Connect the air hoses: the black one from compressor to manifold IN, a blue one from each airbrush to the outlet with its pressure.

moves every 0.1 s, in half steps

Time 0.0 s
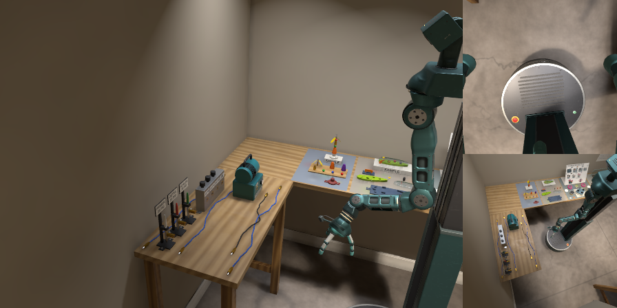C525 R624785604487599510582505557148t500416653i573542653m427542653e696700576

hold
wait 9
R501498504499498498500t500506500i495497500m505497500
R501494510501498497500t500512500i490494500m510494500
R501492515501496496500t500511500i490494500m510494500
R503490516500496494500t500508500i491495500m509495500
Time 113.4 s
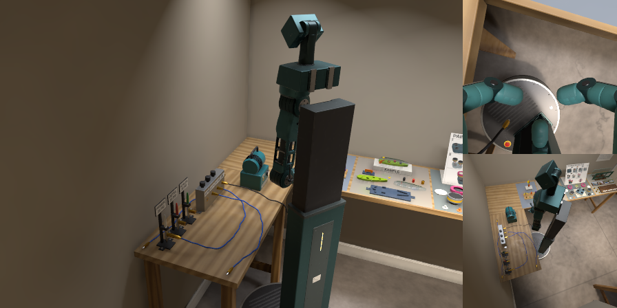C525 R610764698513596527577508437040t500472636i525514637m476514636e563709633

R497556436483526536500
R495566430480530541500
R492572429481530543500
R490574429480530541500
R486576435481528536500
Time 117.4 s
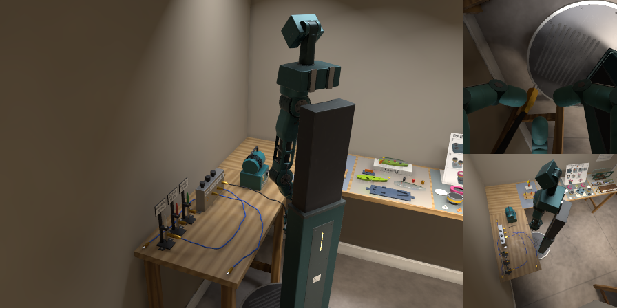C525 R584814669479598503536511407032t500476637i521512636m479512636e562709635

hold
hold
hold
hold
hold
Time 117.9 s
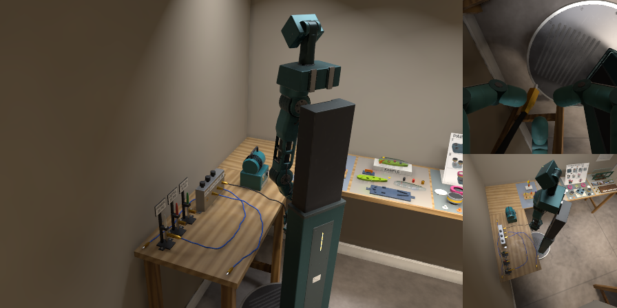C525 R584814669479598503536511407032t500476637i521512636m479512636e562709635

hold
hold
hold
hold
hold
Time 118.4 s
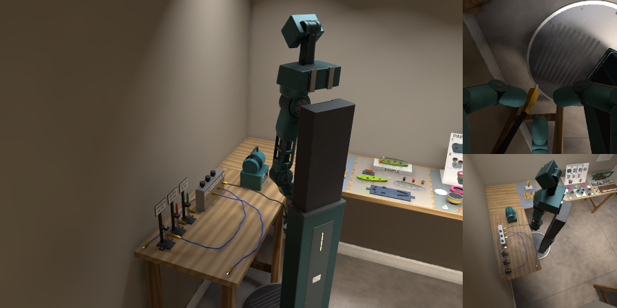C525 R584814669479598503536511407032t500476637i521512636m479512636e562709635

hold
hold
hold
hold
R498500501501500504500
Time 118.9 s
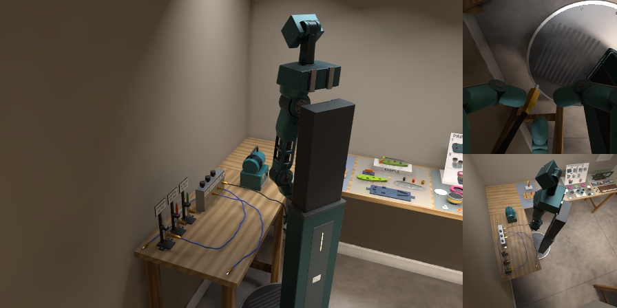C525 R584814669479598503536511407032t500476637i521512636m479512636e562709635

R498502501503500508500
R496504501503500514500
R496504501502500518500
R498502501501500516500
R498500501502500512500
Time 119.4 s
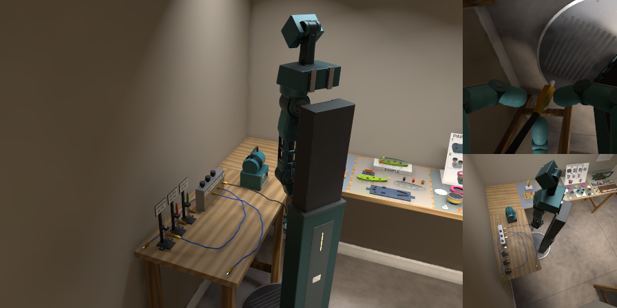C525 R582814670467594505534517408032t500476637i521512636m479512636e570710638

hold
R498500501501500502500
hold
hold
R502500499
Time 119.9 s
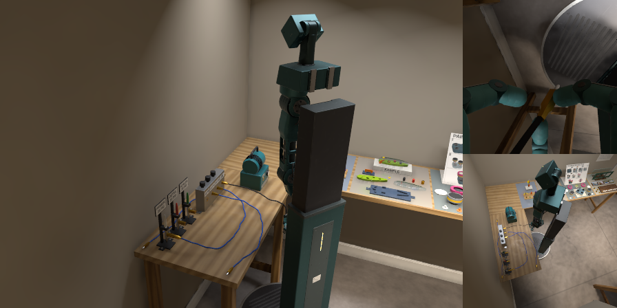C525 R582814670465593506534519408032t500476637i521512636m479512636e572710639

hold
hold
hold
hold
hold
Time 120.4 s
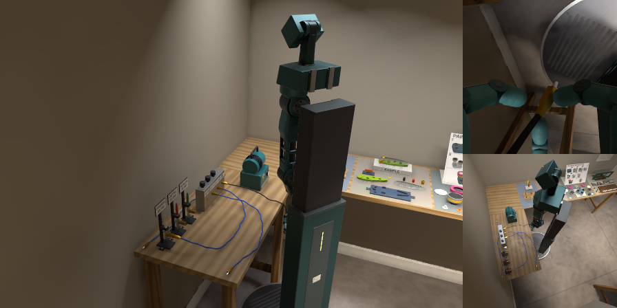C525 R582814670465593506534518408032t500476637i521512636m479512636e572710639

hold
hold
hold
hold
hold
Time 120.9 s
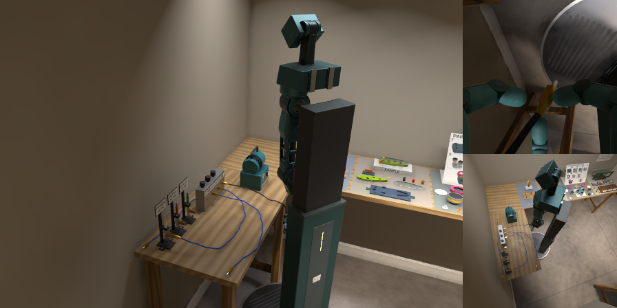C525 R582814670465593506534518408032t500476637i521512636m479512636e572710639

hold
R504498501497500499500t500506500i496498500m504498500
R507498502497500497500
R505498502t500505500i496498500m504498500
Rt500504500i496497500m504498500
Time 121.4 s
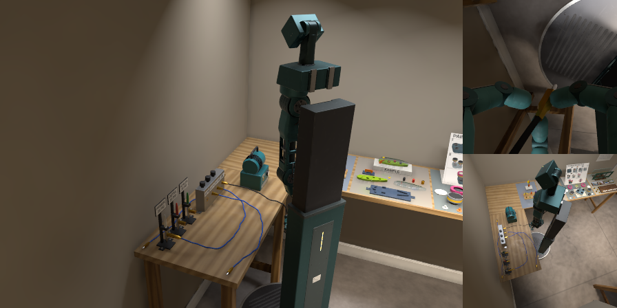C525 R583814670466594504534517407023t500482637i518510636m483510636e571710639

Rt500503500i496498500m504498500
Rt500503500i496497500m504498500
Rt500504500i496497500m504498500
Rt500504500i496497500m504498500
Rt500500499i498499500m502499500
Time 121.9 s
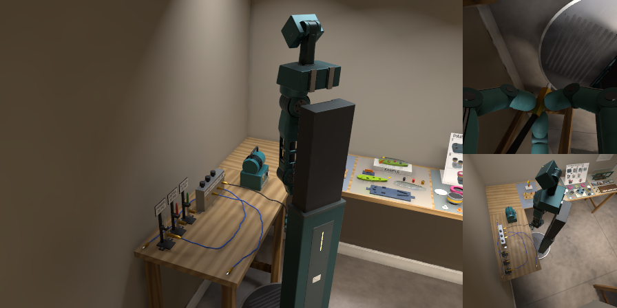C525 R583814670466594504534517408012t500487637i512507637m487507637e571710639

Rt500503496i494497495m506496495
Rt500508493i488493490m512493490
Rt500512491i485491486m516491486
Rt500511493i486492488
hold
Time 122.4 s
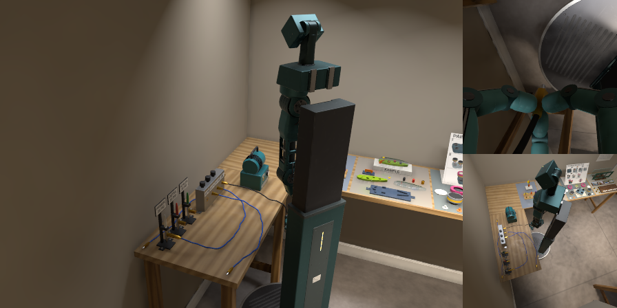C525 R583814670466594504534517408008t500487635i510506635m489506636e571710639

hold
Ri487492489
R502496499
R502488499
R502478499
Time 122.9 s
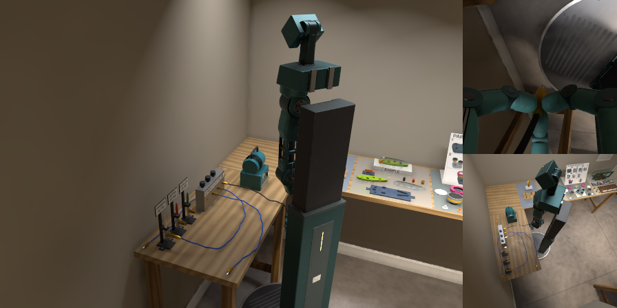C525 R584812670466594505534517407008t500488635i510506635m489507636e570710638

R503468497
R508456497505494496500
R510444499511484490500
R513434502520476485500
R517426505524470479500
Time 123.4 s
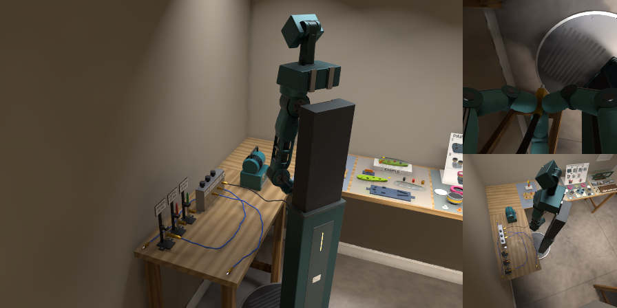C525 R587798670474596511547523415008t500488635i510506635m489507636e559709636

R513424506526466476500
R507426508525464474500
R504430511524466473500
R499436515522466473500
R495442517522464473500
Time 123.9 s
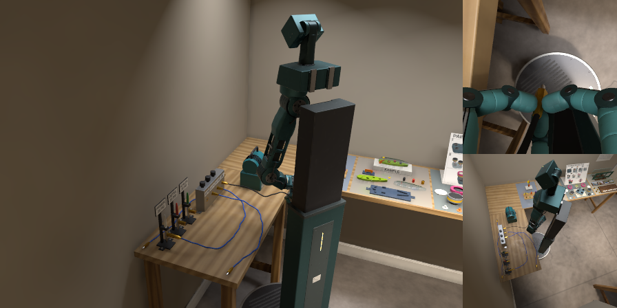C525 R588779673492596526577523440008t500488635i510506635m489507636e547706633

R491446518522464471500
R490448520522466471500t500510493m515490486
R488450521522466473500
R486454522522466473500
R487458524522466473500
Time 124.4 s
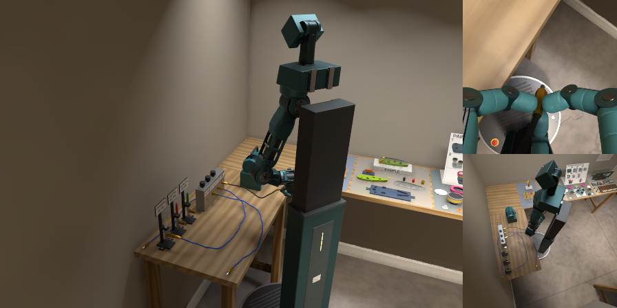C525 R586765679505589545596509472008t500488635i510506635m489507636e539703629

R486460526524466473500
R486462526524466473500
R485464524523464475500
R486468526523464475500i487492490m515490486
R485472529524464477500m515490486
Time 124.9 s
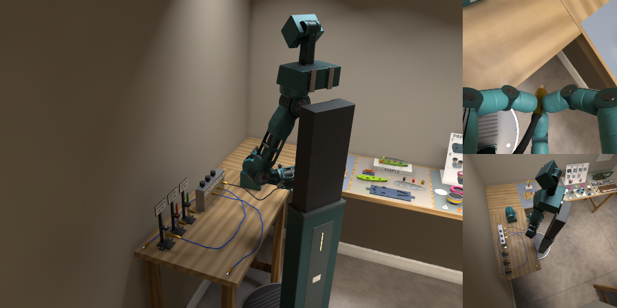C525 R582755687507575566599487504008t500488635i510506635m489506636e536701623

R485474529524464477500m515490486
R486474528524464477500m515490485
R486478526524462479500m515490485
R486482528525462481500t500512492i485491487m516491487
R486486528523462481500
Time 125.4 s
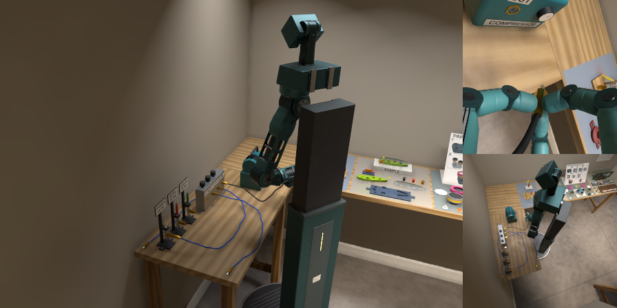C525 R577749695494558581588464532008t500488635i510506635m489506636e539701620

R486488528523460481500
R486490526524460483500
R486494526524460485500
R485496524523458486500
R485498524523458486500
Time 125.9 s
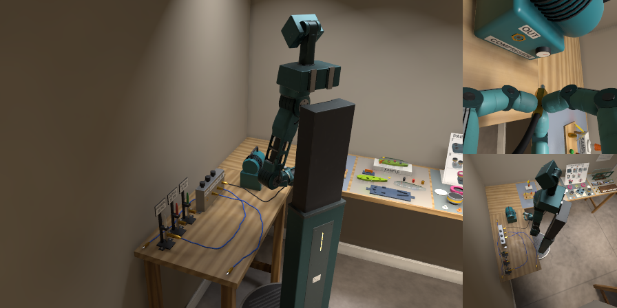C525 R573747702469542585564443551008t500488635i510506635m489506636e548705622

R486502522521458488500
R486506522521456488500
R486508520519456489500
R487510517518456492500
R487514517518454492500
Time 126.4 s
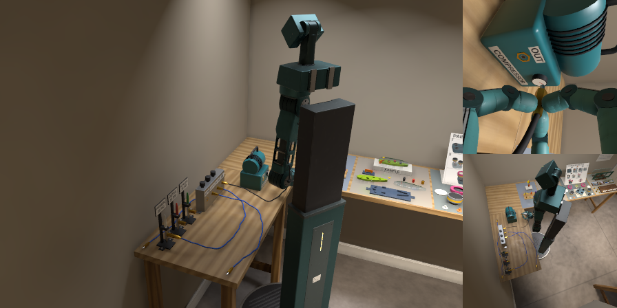C525 R568748707440531574535428559008t500488635i510506635m489506636e561709629

R485516518516454492500
R486516513514454493500
R487516511513454495500
R489516510509456495500
R488518508505464496500
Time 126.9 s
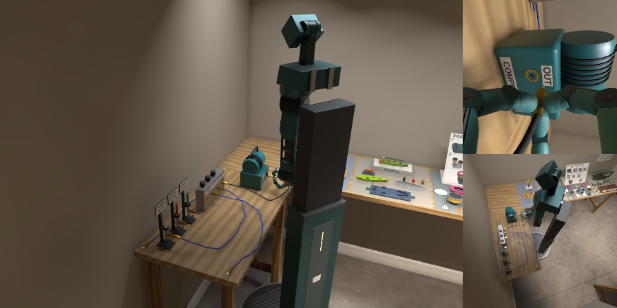C525 R563753710415527546507419559008t500488635i510506635m489506636e573710641

R489524506504478499500
R489526506502490499500
R491526503
R494518502
R497508499
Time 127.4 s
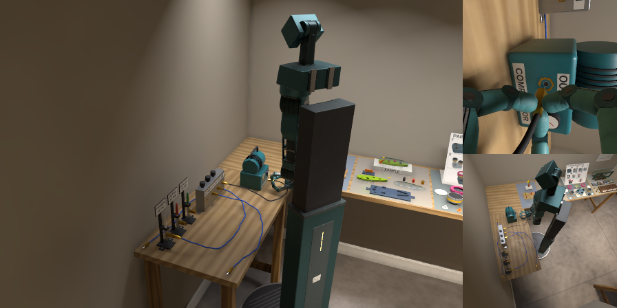C525 R561759711412526540502418558008t500488635i510506635m489506636e576710646

R500502500
hold
hold
R498500501503504501500
R496500501503506503500
R494500502502508506500
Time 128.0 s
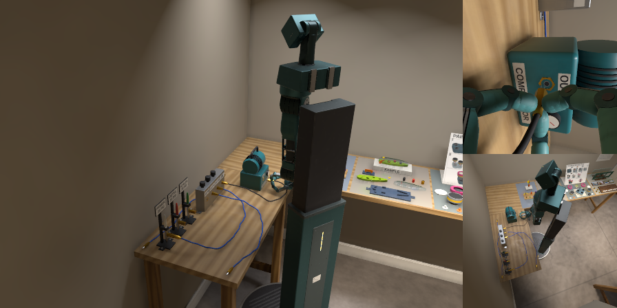C525 R561759711413525543505418557008t500488635i510506635m489506636e576710645

R491500505503510508500
R489500506
R487500505
R487500505
R489502504
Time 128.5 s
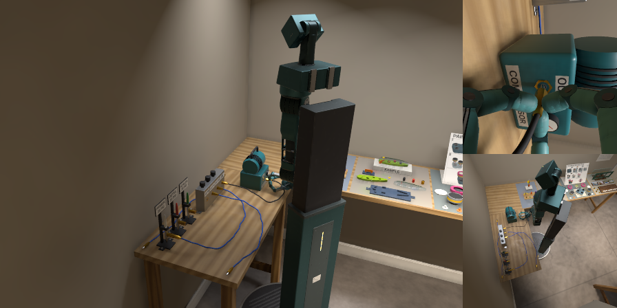C525 R558759712414521547510417556008t500488635i510506635m489506636e575710643

R494502502
hold
hold
hold
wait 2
Rt500512491i485491488m517490485
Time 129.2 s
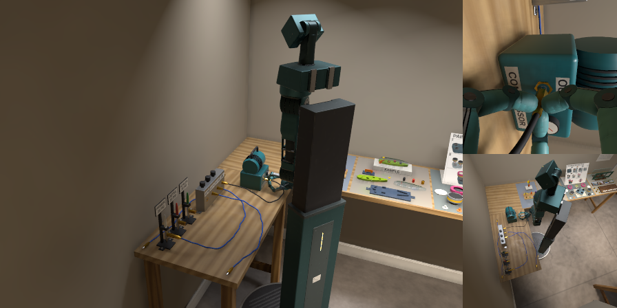C525 R557759713414521547510417555008t500488636i510506635m488507637e574710643

hold
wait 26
R498500501t500518485i478487479m524486476
R496500501t500522480i473484471m529483467
R492500503t500523479i473484470m529483466
R491500503t500523478i472484470m530483465
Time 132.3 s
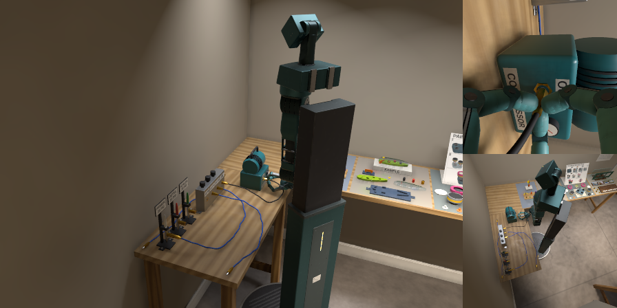C525 R556759713414521547510417556008t500489637i510505634m488507637e574710643

R489500504t500524478
R485500505t500524477i472484471
R483500506
R477500508
R472500510
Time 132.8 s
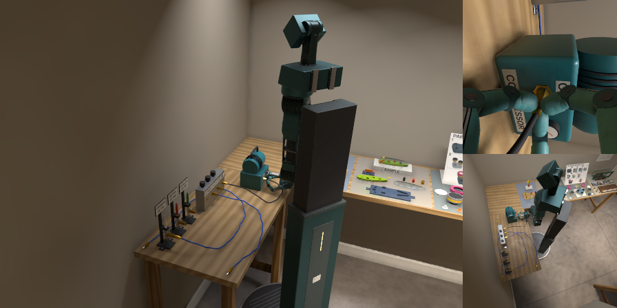C525 R555759713415522547510418556007t500488637i509505633m488507637e574710643

R469500513
R470500512i473484474
R470500512
hold
hold
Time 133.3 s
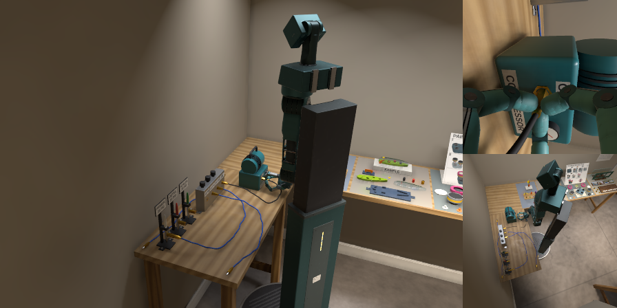C525 R553759714415522547510418556007t500489637i509505632m488507637e574710642

hold
R482500510
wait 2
R490500508
R495500504
R501500502
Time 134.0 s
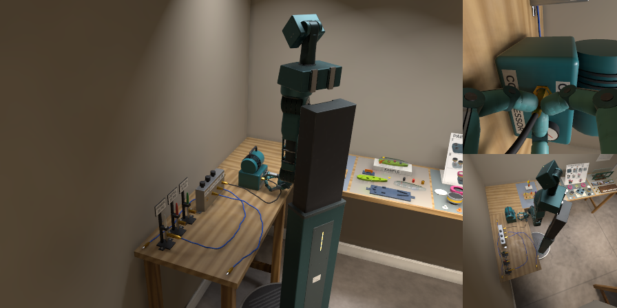C525 R553759714415521547510417556007t500489637i509505633m488507637e574710642

R504500501
R506500500
R508500499
Ri472484472m531482463
hold
hold
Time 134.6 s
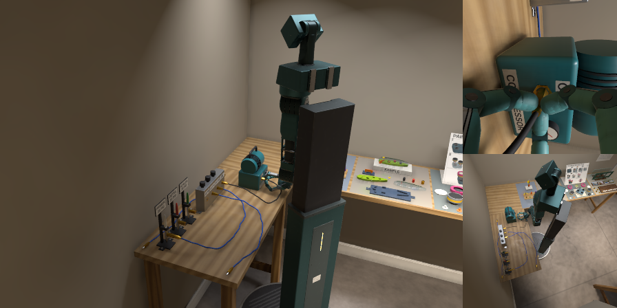C525 R553759714414521547510417555007t500489638i509505634m488507639e574710643

R505500502t500522479i475485475m529483467
R503500501t500510488i487493489m517490482
R501500502t500495498i504503500m499501495
Rt500488501i511507503m492505498
R501500502t500487502i513508504m490506499
